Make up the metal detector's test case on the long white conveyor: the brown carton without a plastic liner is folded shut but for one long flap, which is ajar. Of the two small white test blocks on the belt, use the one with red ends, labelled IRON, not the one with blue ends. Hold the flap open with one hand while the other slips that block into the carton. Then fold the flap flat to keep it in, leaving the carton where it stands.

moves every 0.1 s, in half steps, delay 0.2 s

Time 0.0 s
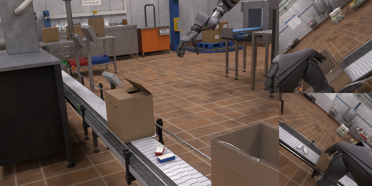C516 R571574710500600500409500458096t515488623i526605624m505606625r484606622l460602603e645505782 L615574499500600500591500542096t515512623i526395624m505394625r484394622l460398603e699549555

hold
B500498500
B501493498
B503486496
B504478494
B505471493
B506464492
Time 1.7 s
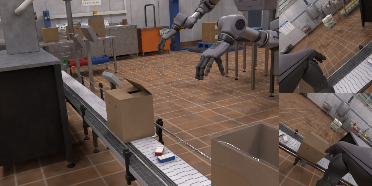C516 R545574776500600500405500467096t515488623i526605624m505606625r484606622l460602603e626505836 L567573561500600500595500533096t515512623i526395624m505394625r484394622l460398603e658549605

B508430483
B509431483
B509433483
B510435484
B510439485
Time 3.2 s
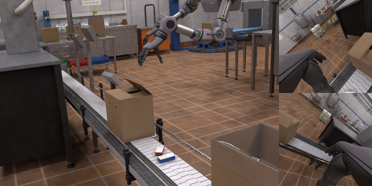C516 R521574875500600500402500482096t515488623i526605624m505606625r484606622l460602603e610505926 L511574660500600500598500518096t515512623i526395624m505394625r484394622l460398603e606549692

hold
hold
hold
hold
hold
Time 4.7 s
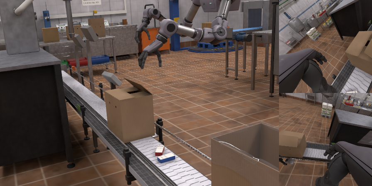C516 R504560847527590466404525489066t515507624i524590626m505587625r486586622l463590609e587550886 L511577655500600500600500506080t515499625i525403626m505403625r485404622l462405607e607546689

R437454401468512470500t500503500i499491500m500496500r500497500l501496500 L503512480500512502500t500481500i499510500m500505500
R439456405469512472500t500502500i500496500l501496500 L503510480500510502500t500503500i500499500m500502500
R439454401468512470500t500501500l501496500 L505512480502510500500
R441456403467512472500t500510499i500495499m500496499r500499500 L503510482500510500500
R441458405469512472500t500501500i500499500m500499500 L505510482500510500500i500498499
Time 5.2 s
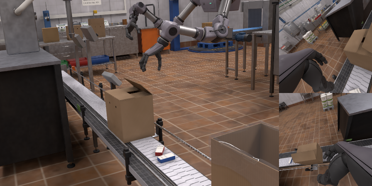C516 R488546819545565439413548487048t515515625i523578626m505578625r486578622l465580609e561545857 L512580649500600500600500495068t515491625i524410626m505407625r485405622l462406607e607543685

R446462413471512474500 L505508484500508500500
R452466421473512477500i500502500m500502500 L503508484500508500500
R456470428475510479500m500501500 L503510486500508500500
R457472434477510481500 L503508486500508500500
R463474440481510483500 L503506486500508500500
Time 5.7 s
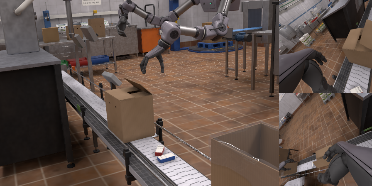C516 R474534793551532420427565479045t515517624i523577626m505577625r486578622l465578609e547531841 L513583644500600500599500486080t515501625i525406625m505406625r485405622l462406607e606540682

R467478446483508485500 L503506486500508500500
R472482452485506487500 L503508488500506500500
R476484461487506489500 L503506490500506500500
R480486467490506491500 L502506492500506500500
R487490479494504494500 L502504494
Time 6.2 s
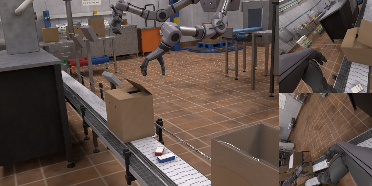C516 R465527778549510414436571471046t515517624i523577625m505577625r486578622l465578609e540517834 L514585641500600500598500480080t515501625i525406625m505406625r485405622l462406607e603538680

hold
hold
hold
R500502500
R500504500 L500502500
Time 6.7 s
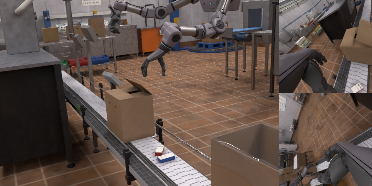C516 R462525774548505412438572470046t515517624i523577625m505577625r486578622l465578609e538512832 L514586640500600500597500478080t515501625i525406625m505406625r485405622l462406607e602536680

R500510500e500512500 L500510500e498508500
R500516500e500520500 L500516500e498518500
R500524500e500526500 L500522500e498524500
R500528500e500530500 L500528500e498528500
R500534500e500538500 L500536500e500536500
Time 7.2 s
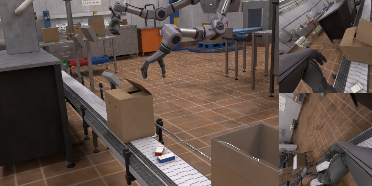C516 R462528774548505412438572470046t515517624i523577625m505577625r486578622l465578609e538515832 L514588640500600500597500478080t515501625i525406625m505406625r485405622l462406607e602538680

R500542500e500544500 L500544500e500542500
R500548500e500546500 L500548500e498544502
R500552500e500544500 L500552500e498544504
R500550500e500544500 L500550500e498542502
R500546500e500544500 L500546500e498542502
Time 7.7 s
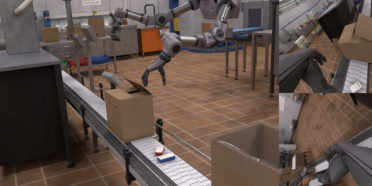C516 R462539774548505412438572470046t515517624i523577625m505577625r486578622l465578609e538525832 L514600640500600500597500478080t515501625i525406625m505406625r485405622l462406607e602548680

R500542500e500544500 L500542500e500542500
R500540500e500542500 L500538500e500540500
R500542500e500542500 L500542500e500542500
R500540500e500542500 L500540500e500542500
R500540500e500542500 L500540500e500542500
